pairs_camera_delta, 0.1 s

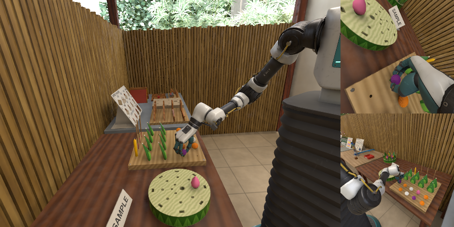R 68 191 836, -5 88 47, -85 21 -49, 23, tips 15 27 124, 24 64 126, 6 66 125, -10 41 62, -21 40 56. Base. Camera 493, -4 -94 -33

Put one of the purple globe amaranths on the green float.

position x=-2 y=-18 z=-9 rotation rx=-0.2 ry=-0.3 rz=+0.1 grip=-15 thumb thumb_x=+1 thumb_y=+10 thumb_z=-2 index index_x=-1 index_y=-7 index_z=-2 middle middle_x=+0 middle_y=-6 middle_z=-2 ring ring_x=+0 ring_y=+0 ring_z=-3 little little_x=+0 little_y=-1 little_z=-1 | base forward=+0 left=+0 turn_left=+0.0
